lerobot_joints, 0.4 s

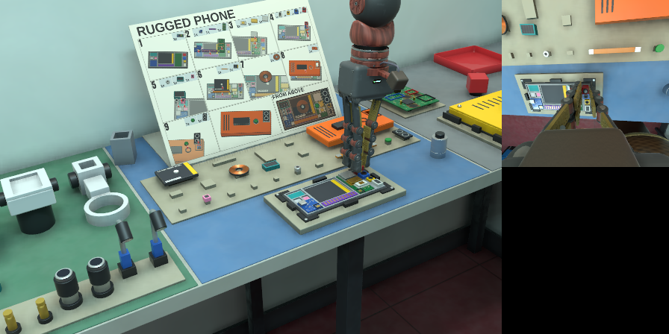R joints -32 24 37 101 23 19 4, 418 288 45, -6 11 -99, 11 -99 -12, 16. Torso joints 256. Camera -375 778 545, 83 -29 -48, -36 -93 -6
{"j1.pos": -32.3, "j2.pos": 23.6, "j3.pos": 36.9, "j4.pos": 101.1, "j5.pos": 23.1, "j6.pos": 19.3, "j7.pos": 3.6, "grip.pos": 12, "t1.pos": 255.6}

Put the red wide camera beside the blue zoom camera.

{"j1.pos": -32.0, "j2.pos": 24.0, "j3.pos": 37.3, "j4.pos": 100.4, "j5.pos": 24.2, "j6.pos": 19.5, "j7.pos": 2.3, "grip.pos": 11, "t1.pos": 255.6}
